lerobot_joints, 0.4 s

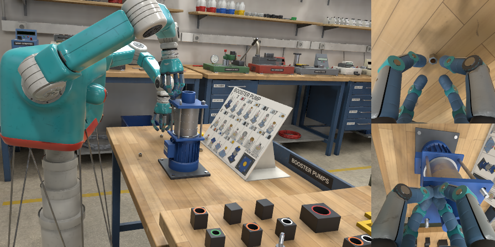R joints 126 32 -90 94 115 -81 105, 409 -3 273, 15 -7 -99, 92 -35 16, 1, tips 0 -7 120, 7 0 121, 0 8 122, -11 0 122. L joints 76 81 -88 125 -96 68 -16, 370 324 45, 0 0 -100, 23 -97 0, 28, tips 0 20 123, 21 0 123, 0 -21 123, -21 0 123. Torso joints 349. Base. Camera 387 -1174 498, 6 96 -27, 100 -4 7
{"right_j1.pos": 125.9, "right_j2.pos": 31.6, "right_j3.pos": -90.1, "right_j4.pos": 94.2, "right_j5.pos": 115.2, "right_j6.pos": -81.5, "right_j7.pos": 104.7, "right_grip.pos": 1, "right_thumb_x.pos": 0.0, "right_thumb_y.pos": -7.2, "right_thumb_z.pos": 119.7, "right_index_x.pos": 7.2, "right_index_y.pos": 0.0, "right_index_z.pos": 120.7, "right_middle_x.pos": 0.0, "right_middle_y.pos": 7.6, "right_middle_z.pos": 121.6, "right_ring_x.pos": -10.9, "right_ring_y.pos": 0.0, "right_ring_z.pos": 122.3, "left_j1.pos": 75.5, "left_j2.pos": 80.8, "left_j3.pos": -87.6, "left_j4.pos": 125.2, "left_j5.pos": -96.4, "left_j6.pos": 68.0, "left_j7.pos": -15.5, "left_grip.pos": 22, "left_thumb_x.pos": 0.0, "left_thumb_y.pos": 20.3, "left_thumb_z.pos": 122.9, "left_index_x.pos": 21.1, "left_index_y.pos": 0.0, "left_index_z.pos": 122.7, "left_middle_x.pos": 0.0, "left_middle_y.pos": -21.0, "left_middle_z.pos": 123.1, "left_ring_x.pos": -20.7, "left_ring_y.pos": 0.0, "left_ring_z.pos": 123.0, "t1.pos": 348.8, "forward.pos": 0.0, "left.pos": 0.0, "turn_left.pos": 0.0}

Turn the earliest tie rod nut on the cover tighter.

{"right_j1.pos": 124.1, "right_j2.pos": 31.1, "right_j3.pos": -87.4, "right_j4.pos": 94.7, "right_j5.pos": 112.3, "right_j6.pos": -83.9, "right_j7.pos": 78.5, "right_grip.pos": 22, "right_thumb_x.pos": 0.0, "right_thumb_y.pos": -21.6, "right_thumb_z.pos": 123.5, "right_index_x.pos": 21.4, "right_index_y.pos": 0.0, "right_index_z.pos": 123.1, "right_middle_x.pos": 0.0, "right_middle_y.pos": 21.5, "right_middle_z.pos": 123.2, "right_ring_x.pos": -20.8, "right_ring_y.pos": 0.0, "right_ring_z.pos": 122.8, "left_j1.pos": 75.6, "left_j2.pos": 80.9, "left_j3.pos": -87.6, "left_j4.pos": 125.3, "left_j5.pos": -96.4, "left_j6.pos": 68.0, "left_j7.pos": -15.5, "left_grip.pos": 22, "left_thumb_x.pos": 0.0, "left_thumb_y.pos": 20.4, "left_thumb_z.pos": 122.9, "left_index_x.pos": 21.2, "left_index_y.pos": 0.0, "left_index_z.pos": 122.6, "left_middle_x.pos": 0.0, "left_middle_y.pos": -20.8, "left_middle_z.pos": 122.3, "left_ring_x.pos": -20.8, "left_ring_y.pos": 0.0, "left_ring_z.pos": 122.9, "t1.pos": 348.4, "forward.pos": 0.0, "left.pos": 0.0, "turn_left.pos": 0.0}
